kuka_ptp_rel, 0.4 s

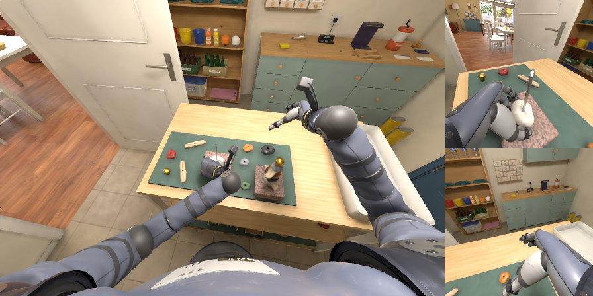R joints 21 42 -13 136 -157 93 -87, 514 -242 308, 46 45 -77, 71 -71 0, 96, tips 15 -12 123, 21 106 124, 4 106 125, -13 107 122, -28 104 102. L joints 21 3 -62 94 -34 -95 136, 507 -10 76, 60 -27 -75, -41 -91 0, 41, tips 15 -7 125, 15 -81 125, 6 -45 63, -10 -43 56, -22 -42 51. Torso joints 831. Base. Head -5 53. Camera 124 -7 684, 60 -5 -80, -9 -100 0

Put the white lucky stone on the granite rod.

R: PTP_REL {A1 -0.01, A2 0.01, A3 0.02, A4 -0.05, A5 0.03, A6 -0.05, A7 -0.02}
L: PTP_REL {A1 -0.15, A2 -0.10, A3 0.03, A4 -0.65, A5 -0.14, A6 0.54, A7 0.31}
L: GRIP(41.8)
L: SET_thumb({thumb_x -0.7, thumb_y 19.2, thumb_z 1.3})
L: SET_index({index_x -2.3, index_y -18.4, index_z 2.2})
